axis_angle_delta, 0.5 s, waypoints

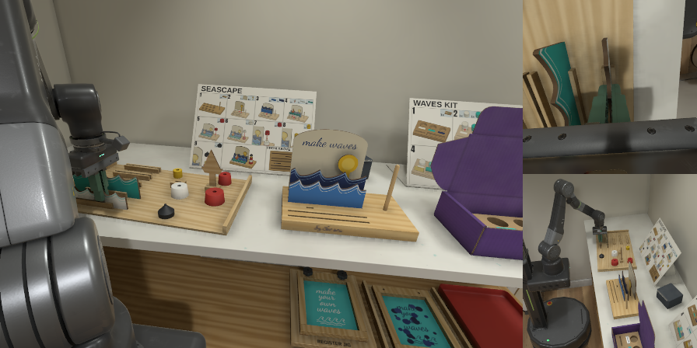R 437 214 39, 0 -1 -100, -100 7 0, 5. Base. Camera -99 -218 377, 91 7 -41, 10 -99 5

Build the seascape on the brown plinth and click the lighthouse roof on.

position: 0.0 -3.5 7.1; gripper: 0.0
base: 0.0 0.0 0.0
